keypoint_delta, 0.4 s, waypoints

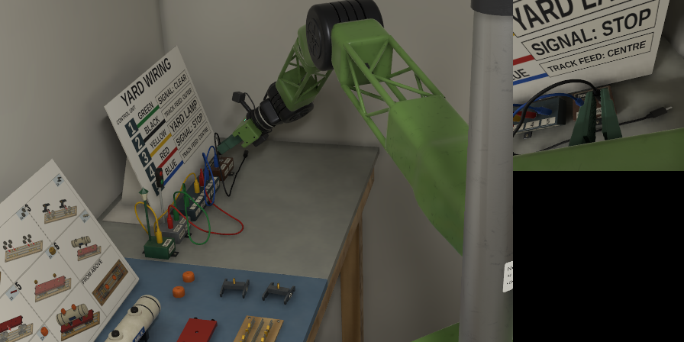R -152 888 1963, -77 60 23, 28 0 96, 10. Base. Camera 945, -3 44 90, 100 7 0

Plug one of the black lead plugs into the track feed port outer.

R501510502501499505495501487 B500500499
